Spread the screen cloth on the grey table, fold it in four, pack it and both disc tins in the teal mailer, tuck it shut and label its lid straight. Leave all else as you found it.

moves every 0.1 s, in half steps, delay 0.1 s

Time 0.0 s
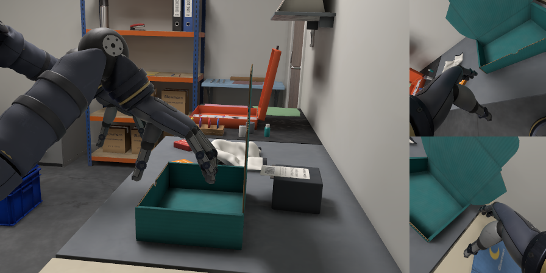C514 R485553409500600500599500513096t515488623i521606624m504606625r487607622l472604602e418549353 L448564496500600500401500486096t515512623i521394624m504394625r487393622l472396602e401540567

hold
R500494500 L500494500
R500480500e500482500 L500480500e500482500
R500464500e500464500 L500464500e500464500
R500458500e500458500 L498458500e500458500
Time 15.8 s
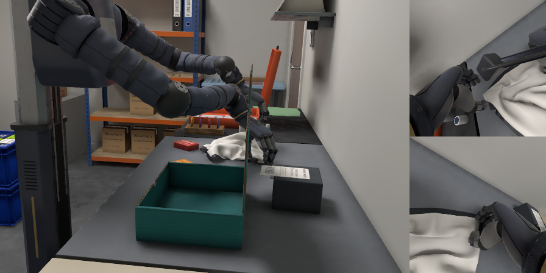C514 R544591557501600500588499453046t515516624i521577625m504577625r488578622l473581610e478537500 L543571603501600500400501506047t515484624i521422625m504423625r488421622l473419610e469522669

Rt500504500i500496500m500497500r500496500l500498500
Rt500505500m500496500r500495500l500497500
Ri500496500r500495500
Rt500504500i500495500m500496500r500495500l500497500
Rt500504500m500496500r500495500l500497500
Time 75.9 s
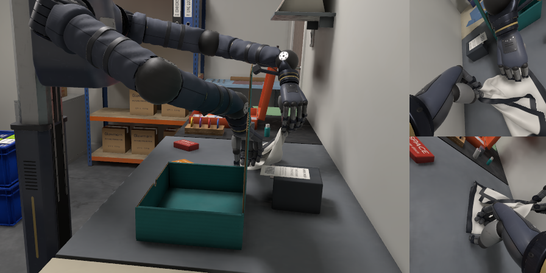C514 R528590539500600500547500588035t515521625i521572625m504571625r487573622l473575609e474520455 L562564550500600500497500600000t515461625i521447627m504450627r487453621l472451609e503503622

hold
Rm500502500
Rm500502501
Rt500506500i500497501m500497501r500495500l500496500
Ri500496500
Rt500506500i500495500m500495500r500494500l500495500
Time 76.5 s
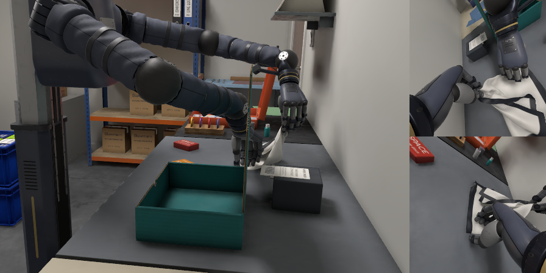C514 R528590539500600501547499588031t515524625i521570626m504570625r487570622l472573609e474520455 L562564550500600500497500600000t515461625i521447627m504450627r487453621l472451609e503503622

R497510496t500506500i500493500m500494500r500494500l500495500
Rt499505500r500494500l500495500
Rt499505500i500493500m500495500r500494500l500495500
Rt500505500i500492500m500494500r500494500l500495500
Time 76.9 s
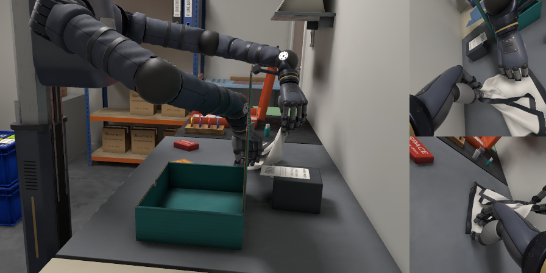C514 R528590540501600501547499588019t515531625i521566626m504565626r487563622l472567609e474520455 L562564550500600500497500600000t515461625i521447627m504450627r487453621l472451609e503503622

Rt500506499i500494499r500494500l500495500
Rt500506500i500498499m500494500r500494500l500495500
Rt500505500m500494500r500494500l500494500
Rt500505500m500494500r500494500l500494500
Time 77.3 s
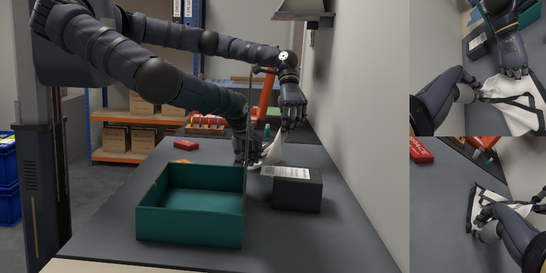C514 R528590540501600501547499588008t515537625i521562626m504558626r487555622l472561609e474520455 L562564550500600500497500600000t515461625i521447627m504450627r487453621l472451609e503503622

Rt500506500m500494500r500494500l500494500
Rt500507500m500494500r500495499l500494500
Rt500507500m500494500l500494500
Ri500499500m500496499r500500499
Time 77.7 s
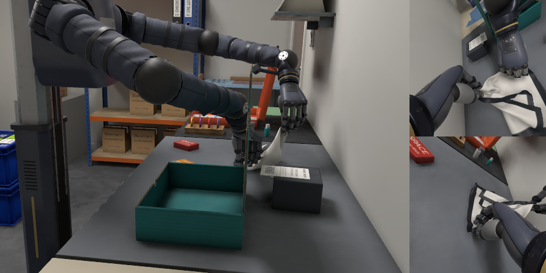C514 R528590539500600500547500588002t515540626i521562626m504552626r487549622l472554610e474520455 L562564550500600500497500600000t515461625i521447627m504450627r487453621l472451609e503503622

Rt502520493i500489497m500493497
Rt504536483i499481493m501489494
Rt506546473i499476490m501486492r500499501
Rt506543474
